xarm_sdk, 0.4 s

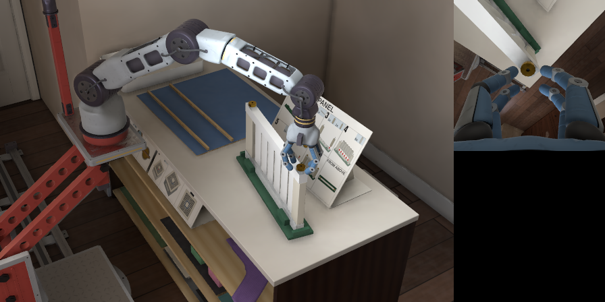R 623 -617 283, 0 0 -100, 63 -78 -1, 35, tips 18 -25 147, 18 26 147, -18 25 147, -18 -26 147. Base. Camera -318 -1787 1404, 41 70 -58, 86 -51 0
arm.set_servo_cartesian([623.3, -617.4, 282.5, -179.7, 0.1, 39.2])
arm.set_gripper_position(238)
arm.move_thumb(18.3, -25.4, 146.7)
arm.move_index(18.4, 25.9, 146.5)
arm.move_middle(-18.4, 25.3, 146.7)
arm.move_ring(-18.4, -25.6, 146.8)
base.move(0.0, 0.0, 0.0)

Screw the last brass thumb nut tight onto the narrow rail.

arm.set_servo_cartesian([637.9, -623.2, 270.3, -179.8, -0.2, 94.3])
arm.move_thumb(18.3, -25.3, 146.7)
arm.move_index(18.4, 25.9, 146.7)
arm.move_middle(-18.4, 24.9, 146.4)
arm.move_ring(-18.4, -25.4, 146.8)
base.move(-0.1, 0.0, 0.0)
